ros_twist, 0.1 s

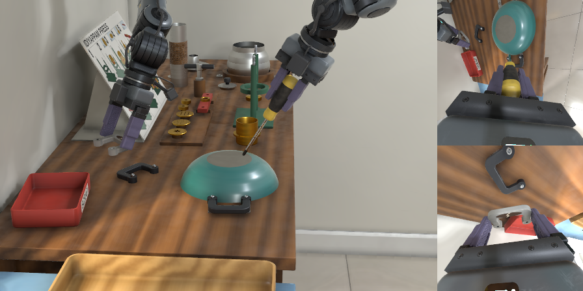R 351 -117 98, 44 4 -90, -10 99 -1, 85. L 124 188 232, 28 -41 -87, -50 70 -50, 30. Base. Camera 904 1323 643, -46 -82 -35, -87 49 -1

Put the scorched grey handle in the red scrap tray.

right_twist: {linear: {x: 0.210, y: -0.009, z: -0.046}, angular: {x: 0.00, y: -0.13, z: -0.70}}
right_gripper: {position: 0.075}
left_twist: {linear: {x: 0.000, y: 0.000, z: 0.000}, angular: {x: 0.00, y: 0.00, z: 0.00}}
left_gripper: {position: 0.000}
cmd_vel: {linear: {x: 0.000, y: 0.000}, angular: {z: 0.00}}
